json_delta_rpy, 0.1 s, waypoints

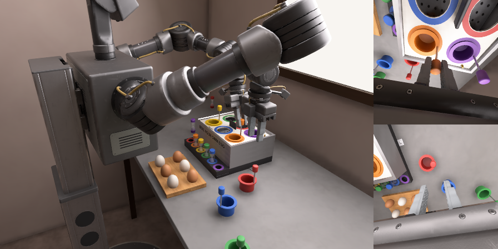R 420 -300 1046, 0 0 -100, -9 -100 0, 33. L 531 -111 987, -2 -30 -95, 100 -7 0, 19. Base. Camera -162 -864 1459, 45 78 -43, 86 -51 -2

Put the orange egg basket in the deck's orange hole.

{"right": {"position": {"x": 0.1, "y": 0.2, "z": -0.3}, "rotation": {"roll": -0.3, "pitch": 0.2, "yaw": -0.1}}, "left": {"position": {"x": -0.2, "y": 0.0, "z": 0.6}, "rotation": {"roll": 0.0, "pitch": 0.0, "yaw": -0.1}, "grip": 0.12}, "base": {"forward": -0.1, "left": 0.0, "turn_left": 0.0}}
